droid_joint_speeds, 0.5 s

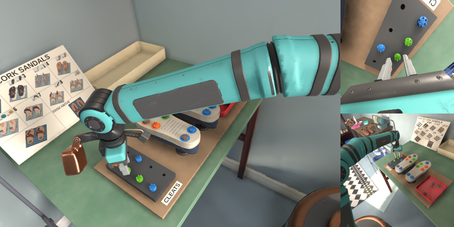R joints -38 22 87 0 72 -19, 694 488 59, 0 0 -100, -84 55 0, 32. Camera 280 603 610, 59 -44 -67, -67 -74 -10

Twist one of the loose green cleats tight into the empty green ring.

[0.00, 0.02, 0.04, 0.00, -0.06, 0.00, 0.71]
